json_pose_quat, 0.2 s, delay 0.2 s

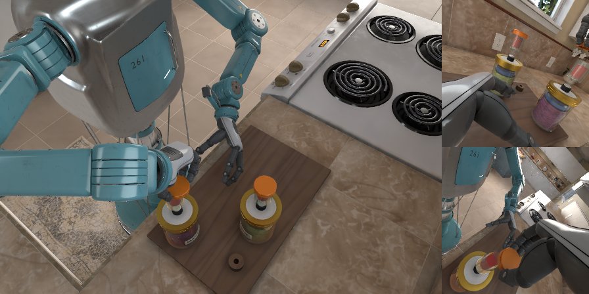R 442 -307 267, 1 -1 -100, 0 100 -1, 38, tips 16 19 124, 21 72 125, 4 71 126. L 415 -150 95, -17 -89 -42, -98 19 0, 96, tips 15 12 123, 21 -101 126, 4 -106 125. Base. Camera 674 -534 810, -30 51 -80, 86 51 -1
{"right": {"position": [0.442, -0.307, 0.267], "rotation": [0.003, 0.002, 1.000, -0.004], "gripper": 0.038, "thumb": [0.016, 0.019, 0.124], "index": [0.021, 0.072, 0.125], "middle": [0.004, 0.071, 0.126]}, "left": {"position": [0.415, -0.150, 0.095], "rotation": [0.416, 0.536, -0.651, 0.342], "gripper": 0.096, "thumb": [0.015, 0.012, 0.123], "index": [0.021, -0.101, 0.126], "middle": [0.004, -0.106, 0.125]}, "base": [0.000, 0.000, 0.000]}

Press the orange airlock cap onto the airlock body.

{"right": {"position": [0.425, -0.306, 0.249], "rotation": [0.000, 0.001, 1.000, -0.002], "gripper": 0.023, "thumb": [0.017, 0.043, 0.118], "index": [0.021, 0.057, 0.122], "middle": [0.004, 0.062, 0.123]}, "left": {"thumb": [0.016, 0.011, 0.124], "index": [0.021, -0.105, 0.125], "middle": [0.004, -0.106, 0.126]}}
